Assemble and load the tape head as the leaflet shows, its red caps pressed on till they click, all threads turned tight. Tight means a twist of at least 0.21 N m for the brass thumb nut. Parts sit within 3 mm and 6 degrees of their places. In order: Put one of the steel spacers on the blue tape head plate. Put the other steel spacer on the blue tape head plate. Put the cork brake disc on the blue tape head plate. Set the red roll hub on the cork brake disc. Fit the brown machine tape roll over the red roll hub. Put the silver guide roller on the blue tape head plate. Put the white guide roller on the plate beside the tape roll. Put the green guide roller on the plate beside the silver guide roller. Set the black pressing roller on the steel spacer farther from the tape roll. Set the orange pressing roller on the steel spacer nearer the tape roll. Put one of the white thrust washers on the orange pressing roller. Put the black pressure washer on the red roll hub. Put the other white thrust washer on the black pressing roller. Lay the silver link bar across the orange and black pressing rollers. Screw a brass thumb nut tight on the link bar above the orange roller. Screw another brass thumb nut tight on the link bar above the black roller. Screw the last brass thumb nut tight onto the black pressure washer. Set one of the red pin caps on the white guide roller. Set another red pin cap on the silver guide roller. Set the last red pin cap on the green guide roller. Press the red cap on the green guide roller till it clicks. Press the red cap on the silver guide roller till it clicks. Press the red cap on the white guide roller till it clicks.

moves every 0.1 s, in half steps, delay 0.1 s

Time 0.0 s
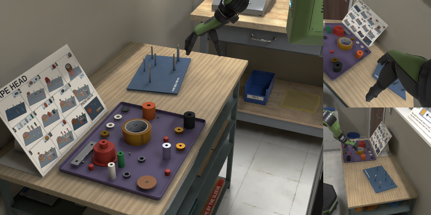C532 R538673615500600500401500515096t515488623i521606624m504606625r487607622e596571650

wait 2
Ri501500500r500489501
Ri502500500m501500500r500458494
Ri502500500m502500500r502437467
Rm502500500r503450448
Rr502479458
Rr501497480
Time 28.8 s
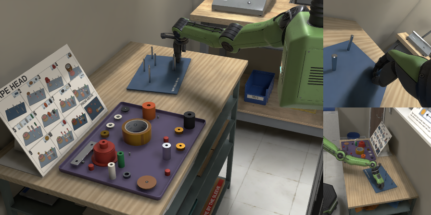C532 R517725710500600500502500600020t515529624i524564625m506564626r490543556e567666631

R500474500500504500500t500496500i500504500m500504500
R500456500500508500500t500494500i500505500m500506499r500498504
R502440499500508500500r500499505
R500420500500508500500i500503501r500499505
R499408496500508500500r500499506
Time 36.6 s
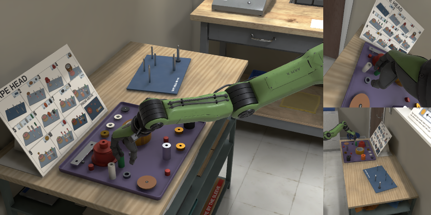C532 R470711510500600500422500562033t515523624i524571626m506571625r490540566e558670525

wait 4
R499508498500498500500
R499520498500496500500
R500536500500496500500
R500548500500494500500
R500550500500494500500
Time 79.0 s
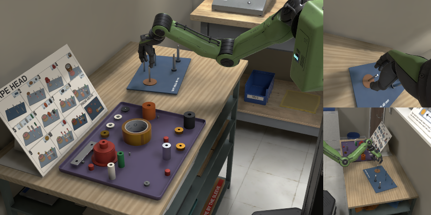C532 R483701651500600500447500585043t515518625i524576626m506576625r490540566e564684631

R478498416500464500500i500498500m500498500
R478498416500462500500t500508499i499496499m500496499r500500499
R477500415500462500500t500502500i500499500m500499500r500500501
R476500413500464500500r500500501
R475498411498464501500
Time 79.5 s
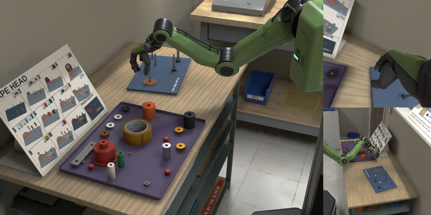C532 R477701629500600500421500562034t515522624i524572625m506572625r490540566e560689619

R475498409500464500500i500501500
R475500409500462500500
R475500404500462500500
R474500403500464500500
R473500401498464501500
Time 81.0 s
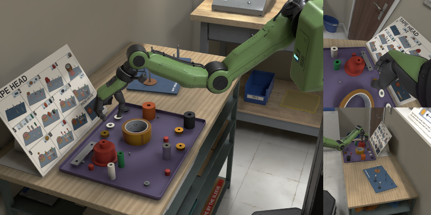C532 R454701546501600500405501468037t515521625i524573626m506572625r490540566e544674571

R483504431499486503500
R488504449500490500500
R493502466
R494502481498498501500
R498502490
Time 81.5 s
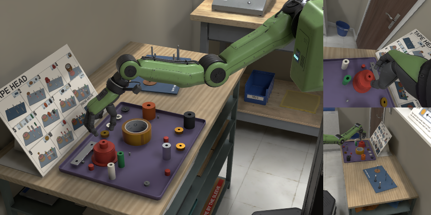C532 R451702534500600500408500460037t515521625i524573626m506572625r490540566e541666566

R500502496
hold
hold
hold
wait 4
R498508501
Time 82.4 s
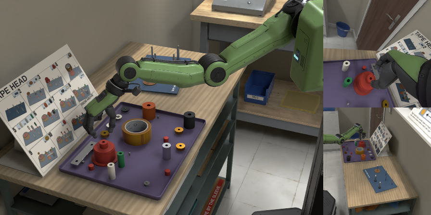C532 R451703533500600500408500460037t515521625i524573626m506572625r490540566e541666566

R498518501
R498528501
R500534500
R500534500
R500530500
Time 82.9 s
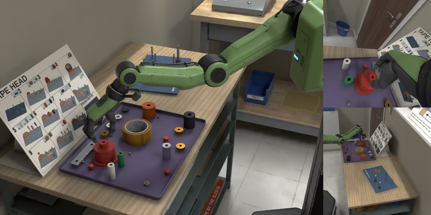C532 R450709533500600500408500461037t515521625i524573626m506572625r490540566e541667566

R500524500500500500500
R500516500
R500508500
R500504500
hold
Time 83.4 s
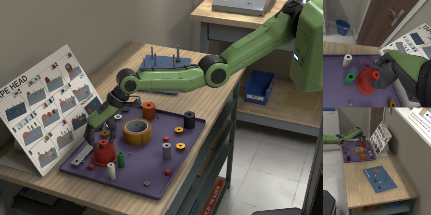C532 R450714533500600500408500461037t515521625i524573626m506572625r490540566e541667566

hold
hold
Rt500506500i500494500m501495500
R500500500
Ri500494500m500495500
Rt500505500i500494500m500494500
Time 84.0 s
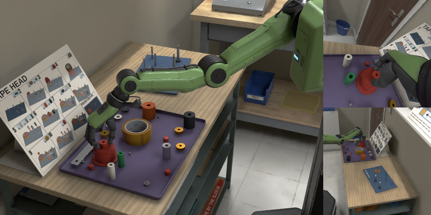C532 R450714533500600500408500461026t515526625i524567626m507568625r490540566e541667566

Rt499500500i500494500m500495500
Rt500499500i500494500m500494500
Rt500507498i499497499m500498499r500500499
Rt502519495i499494498m499495497r500500497
Rt503528491i498491496m499491495
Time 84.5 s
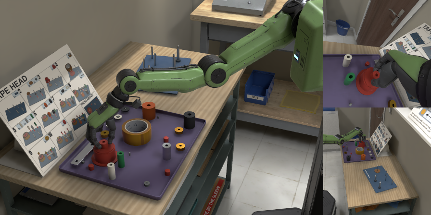C532 R450714533500600500408500461020t515528624i524563626m506564625r490540564e541667566

Rt503527491i498488496m499489495r500500497
Ri498486495m500488495r500500497
Rr500500497
Rr500500497
Rr500501497
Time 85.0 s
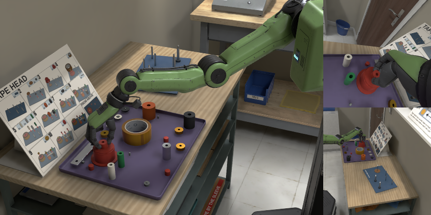C532 R450714533500600500408500461019t515529624i525563625m506563625r490541560e541667566

hold
R500494500r500501497
R500484500
R500466500
R501448502r500501499
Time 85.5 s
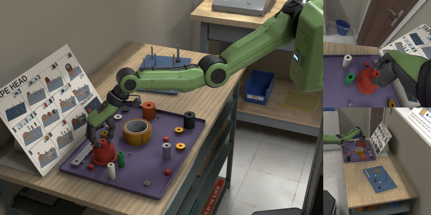C532 R450711534500600500408500461019t515529624i525563625m506563625r490542556e541667566

R504436516500502500500
R510430541500506500500
R518434568500512500500
R524446587500518500500
R526458597500522500500
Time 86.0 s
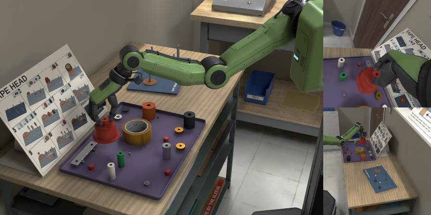C532 R454693549499600500404499471019t515529624i525563625m506563625r490543556e543672571

R526468604501526497500
R527476606501528497500
R528484607502530499500
R528490609500532500500
R528494609500534500500
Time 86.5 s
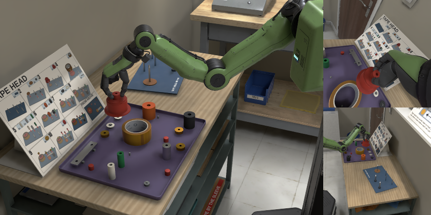C532 R462688577499600500400499498019t515529624i525563625m506563625r490543556e546680586

R528496609501536497500
R528498607501536497500
R526500604500538500500
R527500599500538500500
R526498597502536499500
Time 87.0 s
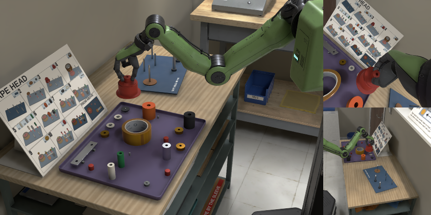C532 R469688605500600500405500532019t515529624i525563625m506563625r490543556e550684603

R524500594502536499500
R524500592500538500500
R525500589500538500500
R525498589502536499500
R524498587502536499500
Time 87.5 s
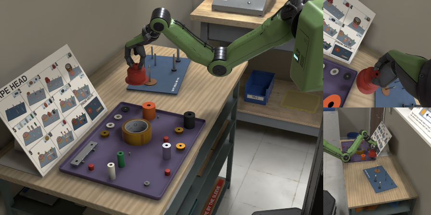C532 R475688626500600500420500559019t515529624i525563625m506563625r490543556e554683619

R524500587500538500500t504526491i497486495
R523502585500538500500
R524502583502536499500
R524502583502536499500
R521502575500532500500
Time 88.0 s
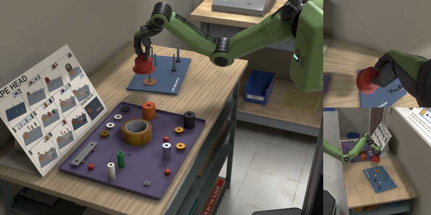C532 R482688651500600500447500585019t516529624i524563625m506563625r490543556e558679632

R518502562500526500500
R513502544500520500500
R509504529500512500500
R506502515502506499500
R505502507
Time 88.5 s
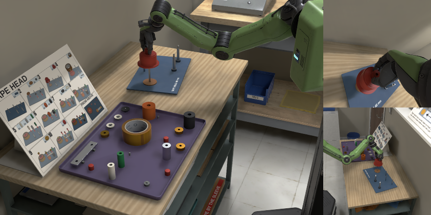C532 R484689660500600500459500591019t516529624i524563625m506563625r490543556e560677637

hold
R500500500500500500500
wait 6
R501500497
R503504497
R503508497501502502500
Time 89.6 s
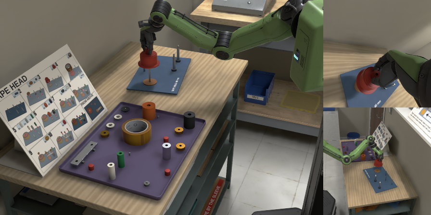C532 R485690660500600500459500591019t516529624i524563625m506563625r490543556e561677637

R501510497
R500510500500500500500
R500510500
R499510498
R499510498
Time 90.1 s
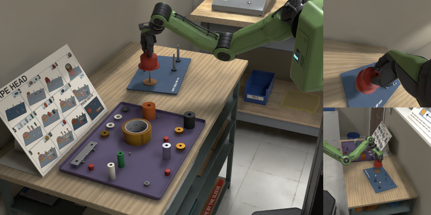C532 R485693660500600500459500591019t516529624i524563625m506563625r490543556e562678636

R502508499
R502506499
R500504500
hold
hold
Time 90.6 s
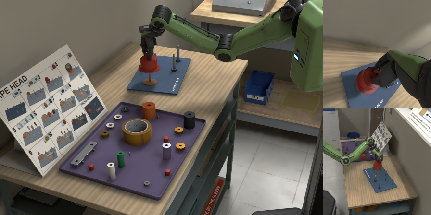C532 R485695660500600500459500591019t516529624i524563625m506563625r490543556e562679636

hold
R502506499
R502514499
R500526500
R500534500
R499540498500498500500
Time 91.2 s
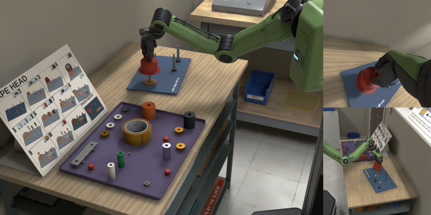C532 R485699660500600500459500591019t516529624i524563625m506563625r490543556e564681636

R500542500
R500538500500498500500
R499532498
R499522498500498500500
R502514499
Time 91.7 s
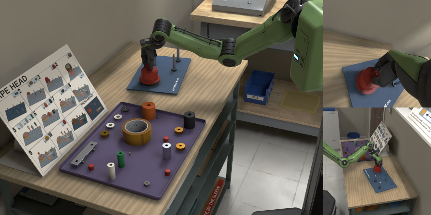C532 R485710660500600500458500591019t516529624i524563625m506563625r490543556e567684635

R502508499
hold
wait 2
R499500498t501513496i498492498m500494498
Rt500501500i500499500m500499500
Rt500499500i500501500m500501500
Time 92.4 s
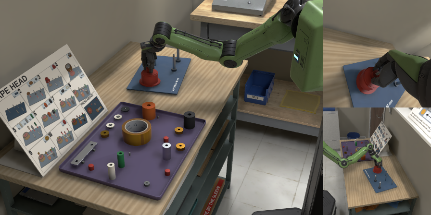C532 R485711660500600500457500590021t515528625i525564626m506564626r490543556e567685635

R500496500t500498500i500503500m500503500
R500490500t500497500i500504500m500504500
R500482500t500493500i500508500m500508500r500499502
R500474500500502500500m500506500r500499505
R502470499t500496500i499504500r500497506
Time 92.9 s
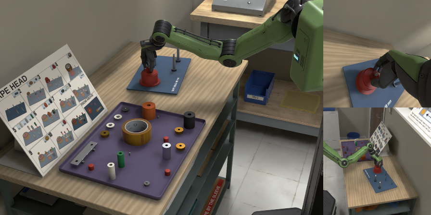C532 R485707660500600500458500591037t515521625i525573626m506572626r490541559e566684635

R500470500500502500500t500499500r500498506
R500472500r500499505
R500480500
R500488500
R500494500
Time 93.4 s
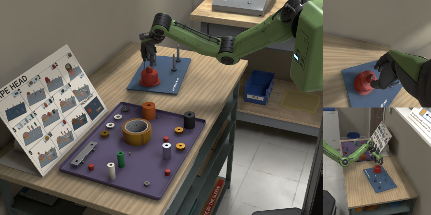C532 R485702660500600500459500591038t515520625i524573626m507573626r490540565e564681636

Rr500500501
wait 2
Rt500499500i500503500m500501500
Rt499486501i500518499m500510500r500500506
Rt500465497i499538492m499528497r498509528
Rt500452486i498546485m498544489r497547547
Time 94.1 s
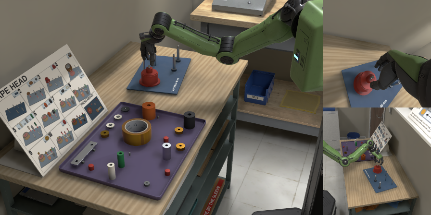C532 R485701660500600500459500591085t515496625i523601622m506593625r490543586e564681636

Rt500460482i497537483m498541486r493580534
Rt498478486i498520488r499578507
Rt500492493m499513492
Rt501496496m499507495r503517491
hold
